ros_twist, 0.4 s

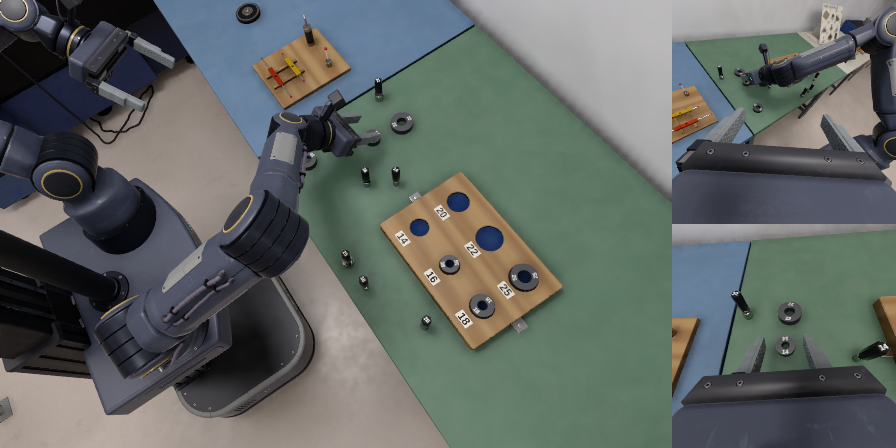R 628 -16 70, 76 5 -64, 6 -100 0, 54. L 307 154 311, 53 -69 -49, -70 -68 22, 110. Base. Camera 364 -525 925, 10 38 -92, 83 -53 -13

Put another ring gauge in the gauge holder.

right_twist: {linear: {x: 0.029, y: 0.001, z: -0.074}, angular: {x: 0.00, y: 0.00, z: 0.00}}
right_gripper: {position: 0.054}
left_twist: {linear: {x: 0.001, y: 0.000, z: 0.000}, angular: {x: 0.00, y: 0.00, z: 0.00}}
left_gripper: {position: 0.110}
cmd_vel: {linear: {x: 0.000, y: 0.000}, angular: {z: 0.000}}
